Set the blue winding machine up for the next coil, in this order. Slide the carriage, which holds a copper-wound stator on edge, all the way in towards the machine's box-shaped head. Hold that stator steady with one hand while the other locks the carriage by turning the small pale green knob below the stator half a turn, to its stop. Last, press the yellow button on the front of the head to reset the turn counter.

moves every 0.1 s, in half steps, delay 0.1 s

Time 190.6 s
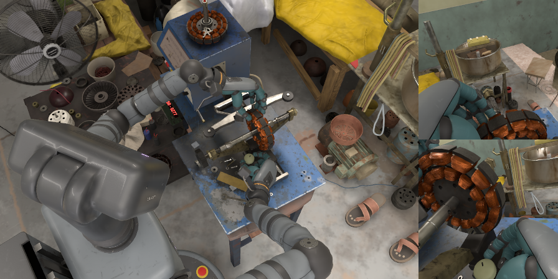C561 R513758373454558567583500556016t515524624i516569625m506543574r490540566l479539560e534687282 L516722391534587463413514453025t515472624i521432626m504432626r488434621l473436609e420710379

R498498498500500500500t500504500
R496498499502504500500t500507498i501490498m500501500r500500499
R496498499503518503500t502523492i504473491m500500497r500500497l500501498
R495498497503532503500t504537483i507460481l501500497
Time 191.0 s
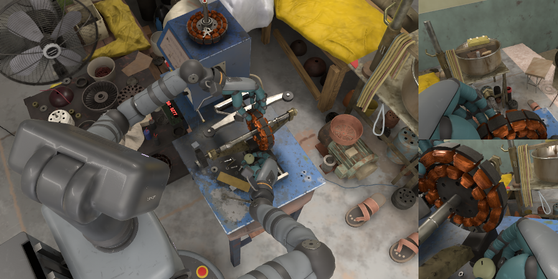C561 R513758373452559565581500559014t515527625i515569626m506543574r490540566l479539560e534687282 L516722391534587463413514453025t515472624i521432626m504432626r488434621l473436609e420710379

R490500498504546501500t506541480i508458478m500500497r500500497l501500497
R488500497506558501500t507541480m500500497r500500497l501500497
R488500497506564501500t507540480i508458477m500500497r500500497
R488500499506566501500m500500497r500500497l500500498
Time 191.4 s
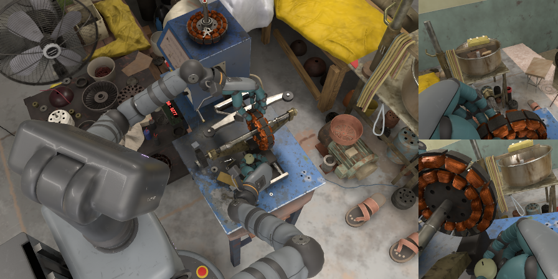C561 R512757373476556580596500529010t514530624i516567625m506543571r490540562l479539556e530692286 L516722391534587463413514453025t515472624i521432626m504432626r488434621l473436609e420710378

R490502500506566499500m500500497r500500497l500500498
R489502502506564499500e413558533
R492500500506556499500t508538481m500500497r500501497l500501498e415550525
R496502499504542499500e428534519
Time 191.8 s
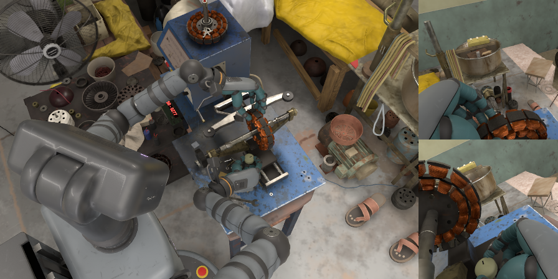C561 R511757374516552584598500482009t512532623i515569626m506543567r490540559l479539554e515704294 L516722391534587463413514453025t515472624i521432626m504432626r488434621l473436609e420710378

R500502498502524498500t510534483i508453475m500500497l500501498
hold
Rt511534484i508453475m500501498r499501499l500501499
hold
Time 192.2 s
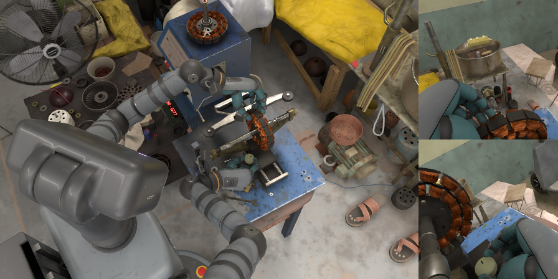C561 R511757374531551580593500464008t511534622i516570626m506543564r490541557l478541551e506708296 L516722391534586463413514453025t515472624i521432626m504432626r488434621l473436609e420709378

R500498498500500500500
Rt511534484m500501500r500502499
hold
hold
R502502498t511529487i506459480 L499498496t498476492i500517495m500509497r500504499
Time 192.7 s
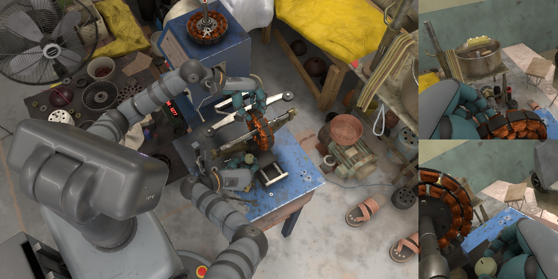C561 R511757374530551581594501465009t511534622i516570626m506545563r490543556l478541551e506708296 L516722391534587463413514453025t515472624i521432626m504432626r488434621l473436609e420709378

R505502497500500498500t505513496i502481495 L499498494t499490497i500507498m500504498r500502500
R505502495500498498500t499500500i500501500r500499500 L500498492t500501500i500499500m500499500r500499500
R506500493500496500500t499500500i500502500 L500498492t500501500l500499500
R503496486498496500500t500499500i500502500 L500496492t500502500i500499500m500499500r500498500l500497500
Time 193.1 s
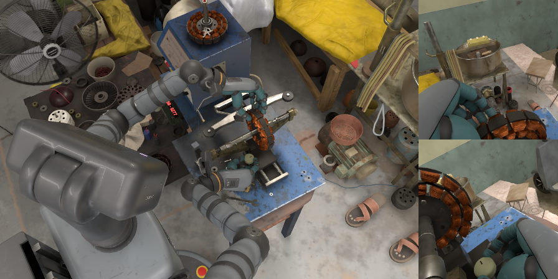C561 R511757373529551581594500466012t512531623i517571626m506545563r490543556l478541551e507708295 L516721391534587463413514453028t515474624i521430626m504431626r487433622l473436609e421709378

R501488478i500502500e519490496 L499490496t500502500i500499500m500498500r500498500l500496500
R499476465491500502500t500497499i500505500e534468503 L494472499t500505500i500497500m500496500r500496500l500494500
R499466455482500506500t501493501i499503500m500499504r500498502l500500502e545450508 L485450505500494500500t500510500i500491499m500490499r500490500l500487500
R504462452478500508500t502487501i499507499m500498507r500499506l500499503e548444506 L458432514498478500500t500514500i500488499m500487499r500487500l500485500
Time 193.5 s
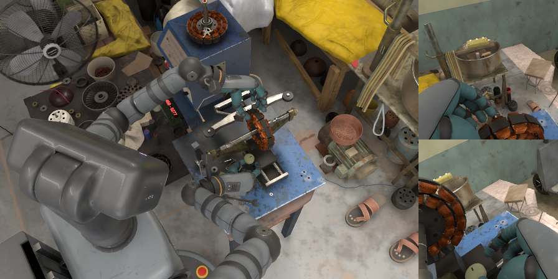C561 R511754367527556579595500468016t511529622i516574626m506545563r490542556l478541551e513704294 L516717391534587463413514453035t515477624i521427626m504427626r487429622l472431609e421708379

R509464449478500506500t503484502i499511500m500498507r500499505l501498506e547442502 L430422522494462501500t500510500i500492499m500492499l501489500
R513464450480500506500t502482501i499515500m500500506e544444497 L406436527492454500500m500497500l500493500
R516464452482500506500t502481501i500517500m500500505r500500502l500500503e541444492 L391454532492452500500t500494500i500504500m500503500r500504500l500502500e419486487
R520464453484500507500t501486500i500510499r500500502l500500502e539444490 L386474537493456503500i500505500m500505500e425502470
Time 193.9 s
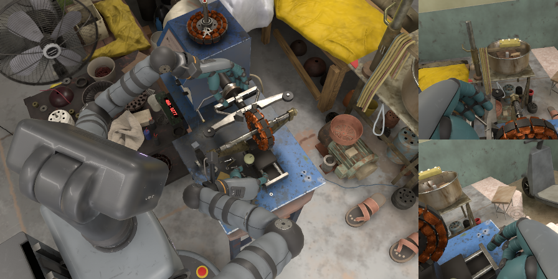C561 R513747356523568569595500468040t514510625i515588626m506543571r490541561l479539557e523692294 L499703397544585471430512430056t515488624i521418625m504417625r487417622l473416610e409703381

R522466454485500505500i500504500m500500502r500500502l500500502e535444487 L385492541493458503500i500505500m500505500r500505500l500503500e438516456
R521470459487498503500r500500502e530448486 L386506545493458503500i500505500m500505500r500504500l500503500
R518476465489500504500i500499500r500500502e523456487 L387518549495458503500t500501500i500501500m499500500
R514482474491500502500r500500502e517468489 L392530555495460503500t501492499i499504500m500501500
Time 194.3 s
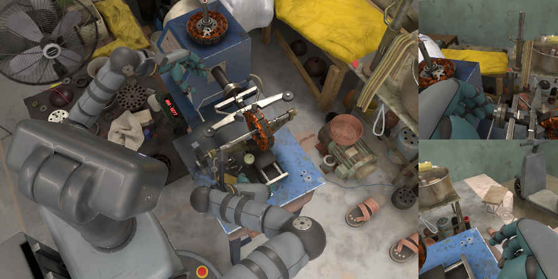C561 R518740347520576562595500469055t515499624i515595626m506543574r490541564l478539559e531680291 L475701407551584482456507410043t515482624i521424625m504423625r487424622l472421610e395706372

R510488484494500501500e510482492 L396542557496460501500t500499500i500501500m500502500l500500499
R504494491498500502500e505490495 L401552563495460497500t500494500i500504500l500501500
L409560564495460493500t501487498i500508499m500506499
L418570566496458489500t500502500i500499500m500501500
